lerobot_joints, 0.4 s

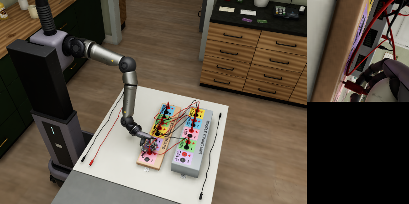R joints -29 89 86 84 9 58 -29, -191 -654 44, -75 -42 -51, 40 -90 17, 8, tips 11 25 89, 15 53 91, 5 37 53, -8 36 47. Torso joints 828. Base. Camera -944 -949 1185, 67 25 -69, 35 -94 1
{"j1.pos": -29.0, "j2.pos": 89.1, "j3.pos": 86.3, "j4.pos": 84.2, "j5.pos": 9.3, "j6.pos": 58.5, "j7.pos": -29.0, "grip.pos": 10, "thumb_x.pos": 11.2, "thumb_y.pos": 24.9, "thumb_z.pos": 89.0, "index_x.pos": 14.7, "index_y.pos": 53.0, "index_z.pos": 91.4, "middle_x.pos": 5.3, "middle_y.pos": 37.3, "middle_z.pos": 53.3, "ring_x.pos": -8.4, "ring_y.pos": 36.2, "ring_z.pos": 47.5, "t1.pos": 827.7, "forward.pos": 0.0, "left.pos": 0.0, "turn_left.pos": 0.0}

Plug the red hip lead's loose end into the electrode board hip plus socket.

{"j1.pos": -29.3, "j2.pos": 91.3, "j3.pos": 85.7, "j4.pos": 85.9, "j5.pos": 7.4, "j6.pos": 55.9, "j7.pos": -29.4, "grip.pos": 13, "thumb_x.pos": 14.2, "thumb_y.pos": 23.9, "thumb_z.pos": 90.0, "index_x.pos": 14.7, "index_y.pos": 55.0, "index_z.pos": 91.4, "middle_x.pos": 5.3, "middle_y.pos": 36.9, "middle_z.pos": 60.6, "ring_x.pos": -8.5, "ring_y.pos": 34.5, "ring_z.pos": 54.5, "t1.pos": 827.8, "forward.pos": -0.1, "left.pos": 0.0, "turn_left.pos": 0.0}
